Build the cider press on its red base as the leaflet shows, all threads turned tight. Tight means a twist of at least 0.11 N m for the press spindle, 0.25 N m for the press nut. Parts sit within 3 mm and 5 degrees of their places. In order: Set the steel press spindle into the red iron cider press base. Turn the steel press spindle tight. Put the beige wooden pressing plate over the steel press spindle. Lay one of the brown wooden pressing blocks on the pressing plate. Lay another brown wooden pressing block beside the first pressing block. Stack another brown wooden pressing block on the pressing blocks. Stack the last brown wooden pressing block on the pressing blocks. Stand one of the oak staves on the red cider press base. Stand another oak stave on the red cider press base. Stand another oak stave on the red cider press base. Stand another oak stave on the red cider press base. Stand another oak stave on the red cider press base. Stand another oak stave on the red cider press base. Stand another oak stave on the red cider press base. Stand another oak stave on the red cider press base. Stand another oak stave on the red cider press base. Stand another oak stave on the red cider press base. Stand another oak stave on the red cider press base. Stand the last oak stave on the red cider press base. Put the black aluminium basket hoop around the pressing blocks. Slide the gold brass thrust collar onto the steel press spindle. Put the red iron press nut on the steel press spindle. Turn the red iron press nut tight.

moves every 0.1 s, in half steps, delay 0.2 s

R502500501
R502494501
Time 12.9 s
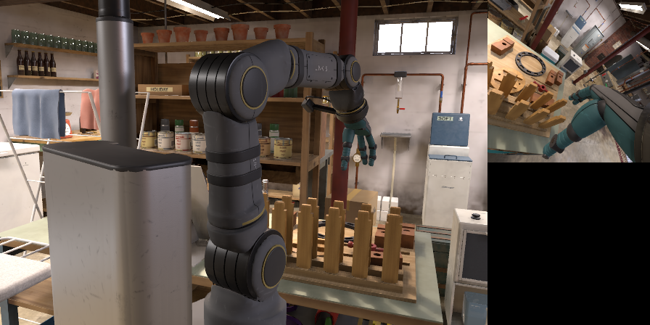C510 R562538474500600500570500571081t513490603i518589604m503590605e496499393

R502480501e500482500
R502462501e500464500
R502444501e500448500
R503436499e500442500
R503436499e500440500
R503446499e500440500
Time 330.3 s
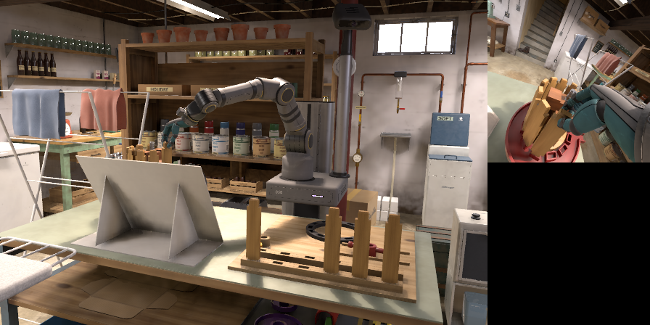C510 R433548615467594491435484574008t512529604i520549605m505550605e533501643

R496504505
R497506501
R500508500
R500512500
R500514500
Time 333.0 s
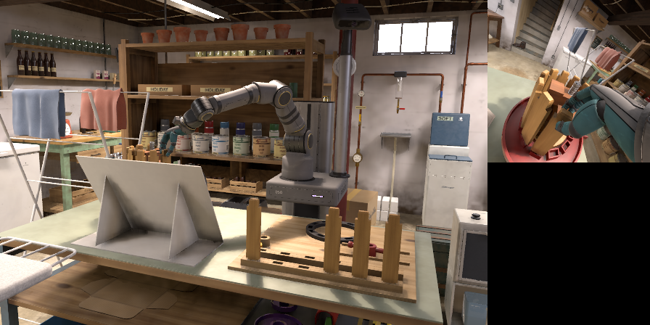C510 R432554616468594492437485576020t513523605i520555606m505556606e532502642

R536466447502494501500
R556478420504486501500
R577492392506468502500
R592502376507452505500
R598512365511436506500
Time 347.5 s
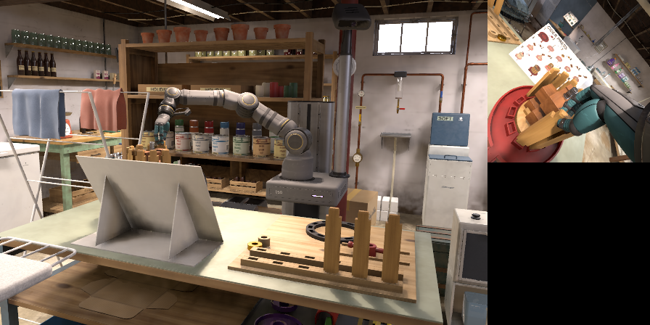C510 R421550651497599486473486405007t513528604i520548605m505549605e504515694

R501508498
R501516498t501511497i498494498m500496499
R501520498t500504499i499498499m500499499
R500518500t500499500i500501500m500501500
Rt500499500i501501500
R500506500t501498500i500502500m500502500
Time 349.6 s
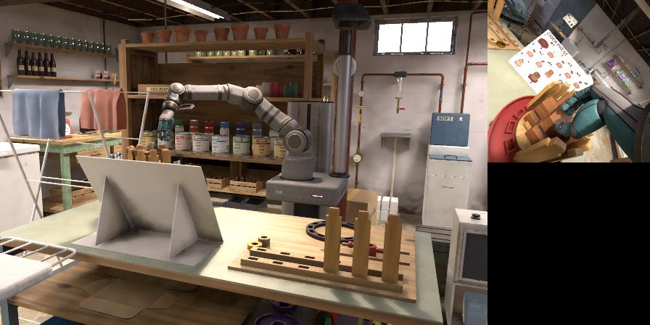C510 R430545640498599485473485405023t512522605i520557605m505557605e511506693

R613518354488506485500
R611520351486506484500
R611522351485506482500
R611522353485506482500
R608522354486504484500
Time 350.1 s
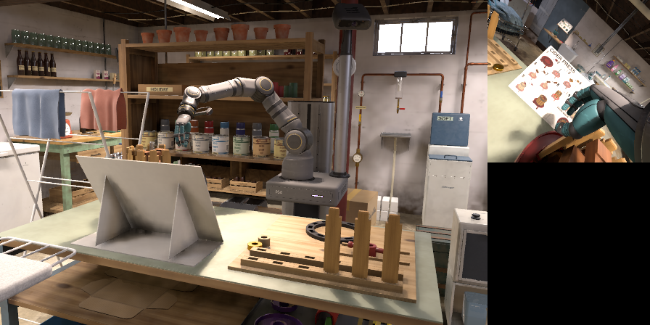C510 R452548612506597477468480407023t512522605i520557605m505557605e520497690

R604522359488504487500
R599520368489504490500
R586518386493504491500
R573514405
R554510426497502497500
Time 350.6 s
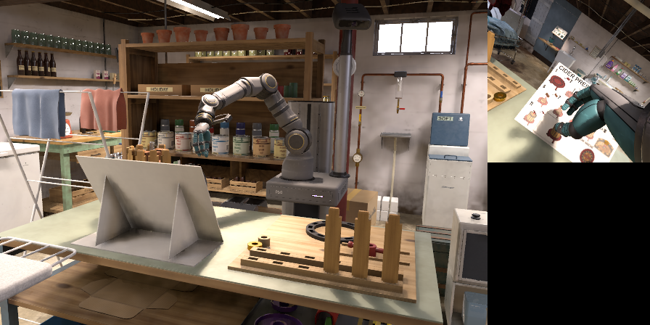C510 R472552585514594469463476410023t512522605i520557605m505557605e521495681

R541508447
R522504468498500499500
R512502483
hold
hold
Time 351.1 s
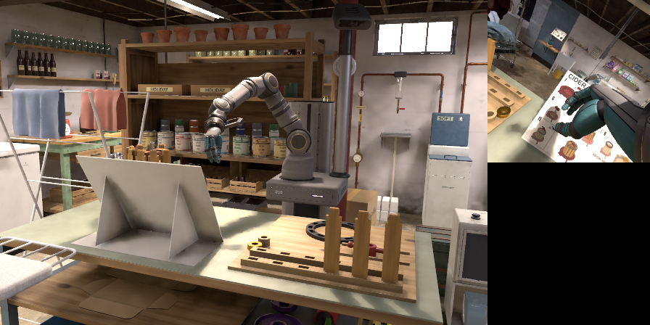C510 R480554575515594468462476411023t512522605i520557605m505557605e522495676

hold
hold
hold
B500507500
B500520499
B500535499
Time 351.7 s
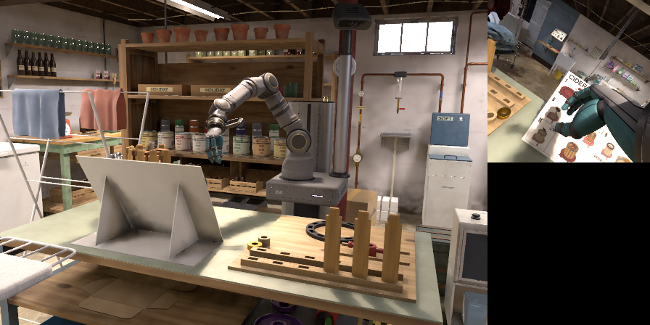C510 R480554575516593468462476411023t512522605i520557605m505557605e522495676

B500547499
B500556499
B501561498
B501563498
B500561499
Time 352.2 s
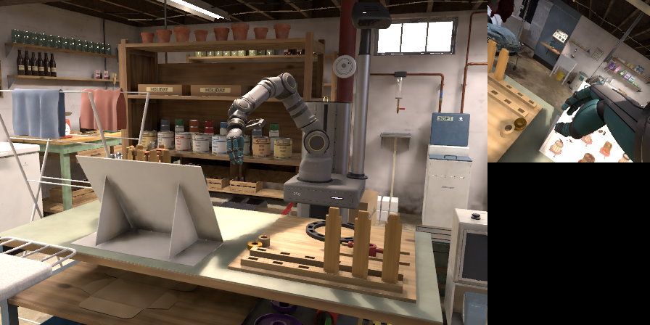C510 R503554566515593468462476411023t512522605i520557605m505557605e545495667

B500555499
B500546499
B500534499
B500519499
hold
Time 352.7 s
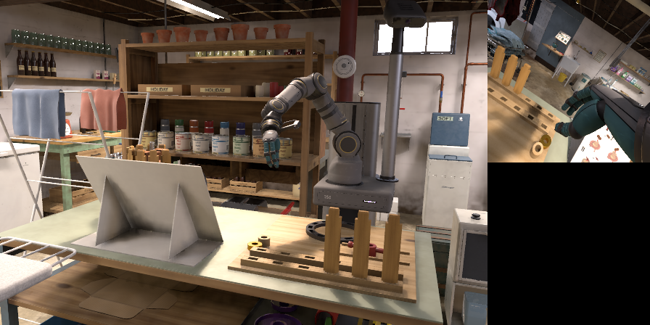C510 R528553556515594468461476411023t512522605i520557605m505557605e570495658

hold
hold
hold
R516502480
R530504458
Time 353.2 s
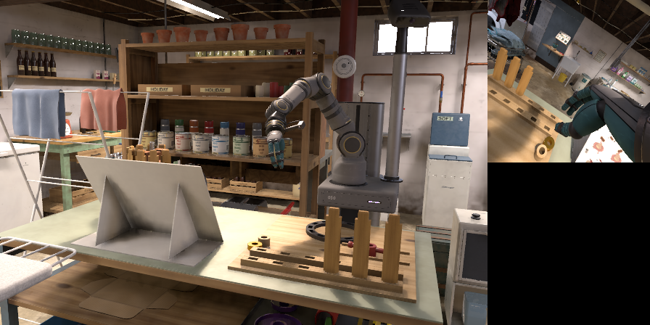C510 R528554556515593468461476411023t512522605i520557605m505557605e571495657

R555508424497502497500
R575510398496502494500
R592512376493504491500
R600514364491504490500
R607514358487504489500
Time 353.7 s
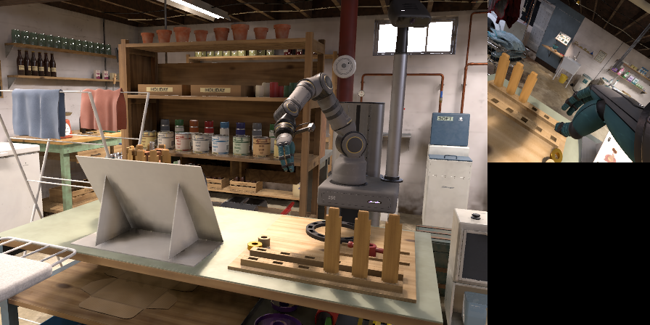C510 R540555539518592466459475412023t512522605i520557605m505557605e572495648

R609516357486506486500
R609516357486506486500
R609516357486506484500
R610514355486506486500
R609514357486506486500
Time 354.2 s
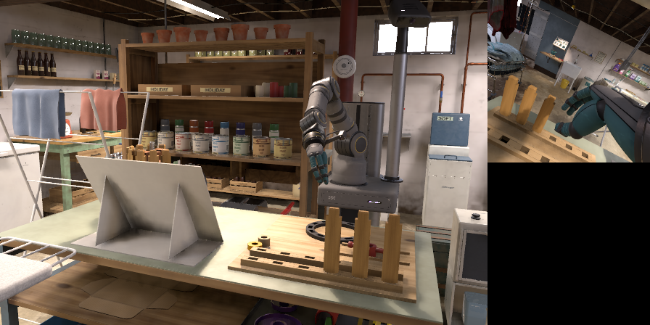C510 R559558514524588458455472415023t512522605i520557605m505557605e576501629

R603514363487506489500
R597514373489504490500
R584510390
R572508407493502495500
R555506431
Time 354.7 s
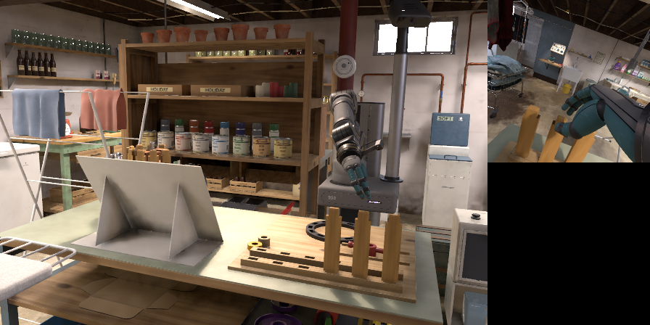C510 R579561487530582452450470419023t512522605i520557605m505557605e589513609

R540504449
R524502470
hold
hold
R500500500
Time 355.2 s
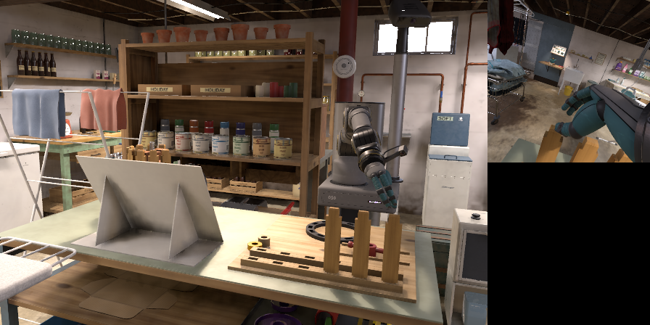C510 R586561478530581450449470420023t512522605i520557605m505557605e596523601

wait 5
R497498503
hold
hold
hold
hold
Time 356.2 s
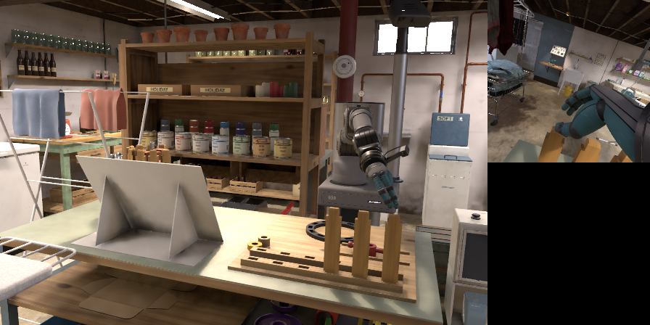C510 R586561479530581450449469420023t512522605i520557605m505557605e596523601

R501512504
R504528506
R504540506
R502544505t500504500i500497500m500498500
R501542503t500506500i500495500m500496500
R499538502t500506500i500495500m500496500
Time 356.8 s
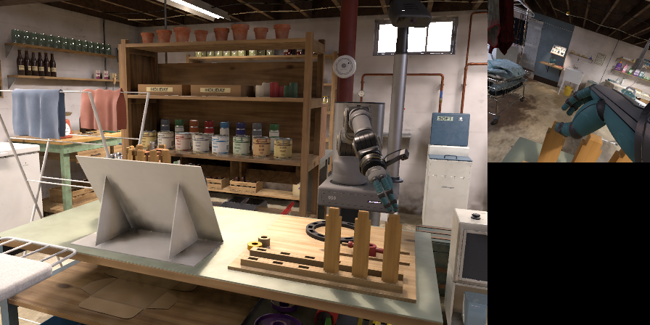C510 R587565479530581450449469420023t512522605i520557605m505557605e596523601

Rt500505500i500494500m500496500
R499512502t500505500i500494500m500496500
Rt500501500i500496500m500496501
Ri500500499m500495500
Rt500506498i499496498m500499499
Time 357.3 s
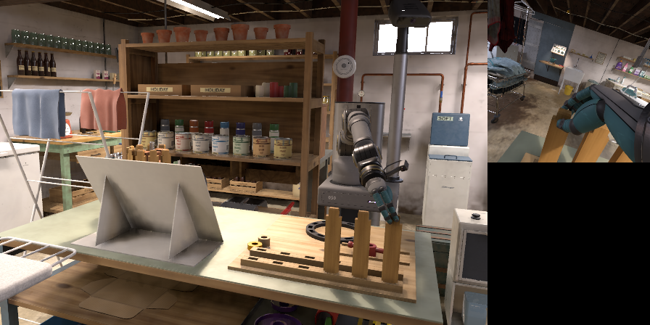C510 R587571479530581450449469420011t513528605i521551606m505552605e595524600

Rt501512496i498493498m500498498
Rt501516494i498491497m499496497
Rt501514495
R497496501m500495497
R497478501
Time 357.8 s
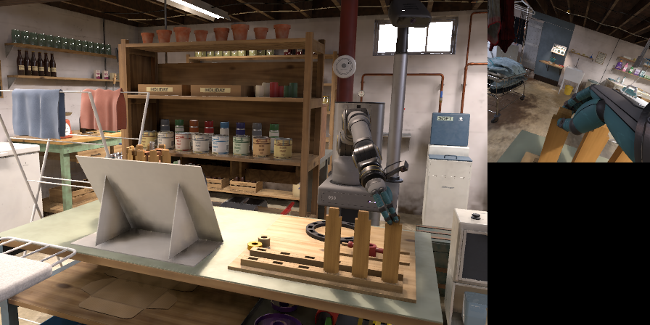C510 R587571479530581450449469420008t513530604i520550606m505551605e595524600

R498460506m500495498
R499450525
R498452552
R483460589498504499500
R466466622500508500500
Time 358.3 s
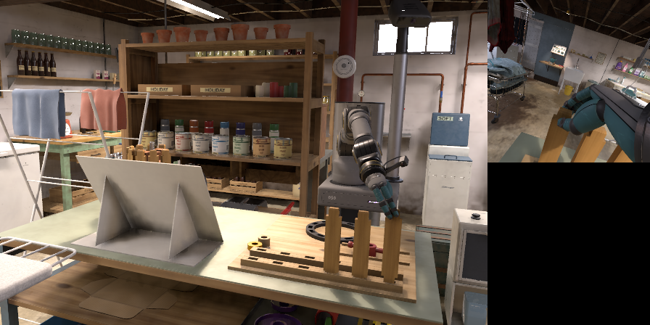C510 R587565482530581450449469420008t512530604i520550605m505551605e595519603

R437470639501514498500
R412476643503520499500
R388480638503526497500
R376484632503530497500
R367484626504534495500
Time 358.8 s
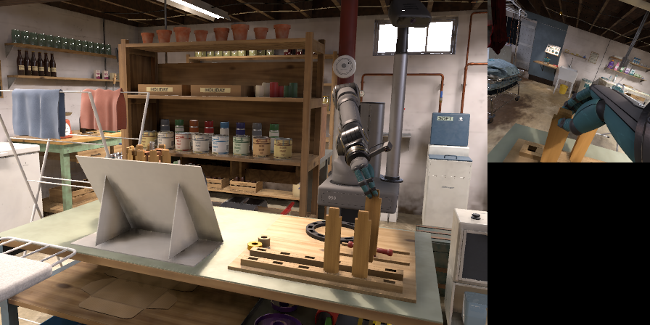C510 R574560506526581447441469425008t512530604i520550605m505551605e587500622

R362486622504536495500
R358486621504538495500
R358486621504542495500
R358484621504544495500
R361484620504546495500
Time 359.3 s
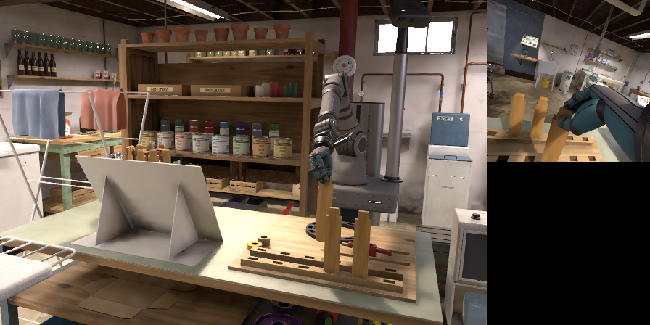C510 R551557527516581443426472439008t512530604i520550605m505551605e584492638

R360484622502546494500
R360484622502546494500
R362484622502548494500
R364482623504548495500
R367480622504548495500
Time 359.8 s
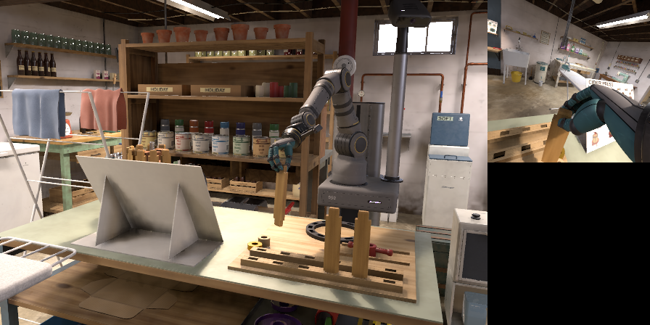C510 R521554552500582442409477466008t512530604i520550605m505551605e587489645

R366478624504548495500
R366480624503546497500
R367480626503546497500
R367480626503544497500
R367480626503542497500
